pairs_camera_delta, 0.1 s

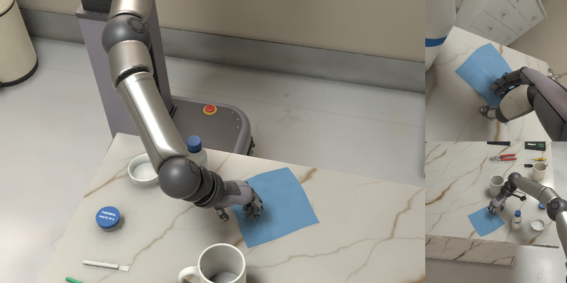R 45 136 1174, 8 65 76, 93 -31 17, 30, tips 12 18 104, 18 61 106, 3 61 105, -10 61 102. Camera 995, -7 -66 -75

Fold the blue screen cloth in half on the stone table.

position x=+4 y=-4 z=+4 rotation rx=+0.1 ry=+0.3 rz=+0.4 grip=+1 thumb thumb_x=+0 thumb_y=+0 thumb_z=+0 index index_x=+0 index_y=+0 index_z=+0 middle middle_x=+0 middle_y=+0 middle_z=+1 ring ring_x=+0 ring_y=+0 ring_z=+0
